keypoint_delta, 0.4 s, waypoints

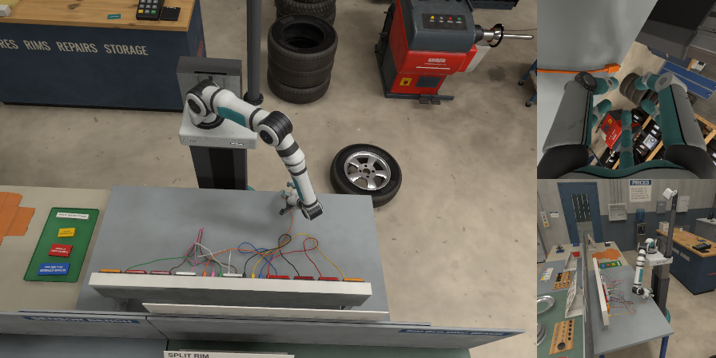R 160 1463 879, -28 64 71, 36 -62 70, 50, tips 0 -33 147, 32 -10 146, 19 27 147, -19 26 146, -32 -10 147. Base. Camera 2393, 3 84 54, 100 -4 0

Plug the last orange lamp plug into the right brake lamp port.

R481536526485501486476495497t500502500i500500500m500499500r501500500l501501500 B500500500
